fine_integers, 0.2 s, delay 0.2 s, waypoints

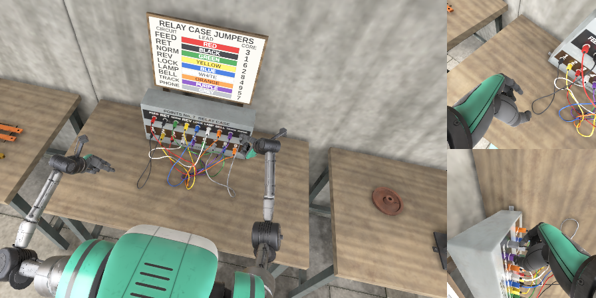R 723 -127 1059, 63 72 -30, -8 -32 -94, 13, tips 15 28 125, 14 69 126, 7 43 71, -10 41 63, -22 40 58. L 461 386 1025, 24 -70 -67, -58 -66 48, 27, tips 15 -18 124, 15 -76 125, 6 -43 74, -10 -40 66, -22 -39 59. Base. Camera -89 -86 2055, 60 3 -80, 19 -98 11
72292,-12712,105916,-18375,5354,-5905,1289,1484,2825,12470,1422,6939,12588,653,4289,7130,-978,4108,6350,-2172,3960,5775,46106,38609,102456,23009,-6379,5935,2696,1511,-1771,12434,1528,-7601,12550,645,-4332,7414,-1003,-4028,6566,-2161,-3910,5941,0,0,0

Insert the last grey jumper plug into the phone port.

70182,-13991,106394,-18194,5259,-6274,2570,1485,1723,12453,1650,7334,12457,653,4380,7418,-975,4055,6598,-2089,3882,5846,46450,38636,102274,23024,-6245,5861,2687,1519,-1758,12435,1511,-7615,12480,647,-4339,7362,-1004,-4026,6576,-2136,-3914,5948,86,9,9
